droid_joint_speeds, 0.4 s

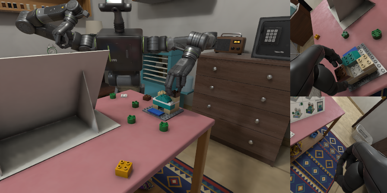R joints 151 60 -83 141 103 -113 107, 357 -239 234, 0 0 -100, 87 -50 0, 0, tips 17 42 104, 19 52 106, 6 44 64, -10 43 57, -22 42 52. L joints 123 67 -102 97 108 -55 -19, 577 300 92, 0 -1 -100, -71 70 -1, 43, tips 15 -17 124, 23 -75 126, 5 -75 125, -10 -40 60, -22 -40 54. Torso joints 101. Base. Camera 1223 198 317, -93 -3 -36, -3 100 0

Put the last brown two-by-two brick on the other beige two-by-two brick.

[0.00, 0.00, 0.00, 0.00, 0.00, 0.00, 0.00, 1.00, -0.003, -0.028, 0.015, -0.003, 0.025, 0.015, 0.000, 0.001, 0.003, 0.000, 0.000, 0.003, 0.001, -0.002, 0.001, 0.06, 0.00, 0.05, 0.00, 0.02, -0.10, 0.03, 0.55, 0.000, 0.000, 0.000, 0.000, 0.000, 0.000, 0.003, 0.000, 0.000, 0.000, 0.001, 0.002, 0.002, 0.002, 0.007, 0.000, 0.000, 0.000, 0.000]
